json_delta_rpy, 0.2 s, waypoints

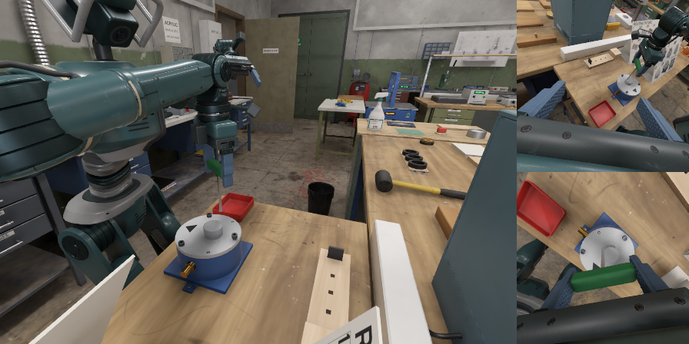R 371 -161 224, 1 0 -100, 68 -73 1, 79. L 348 193 394, 45 -74 -50, -83 -56 8, 110. Base. Camera 534 -627 443, -14 90 -40, 99 16 0

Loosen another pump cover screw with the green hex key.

{"right": {"position": {"x": -9.2, "y": 8.4, "z": 0.6}, "rotation": {"roll": -0.1, "pitch": 0.0, "yaw": -26.3}, "grip": 0.63}, "base": {"forward": 0.0, "left": 0.1, "turn_left": 0.0}}
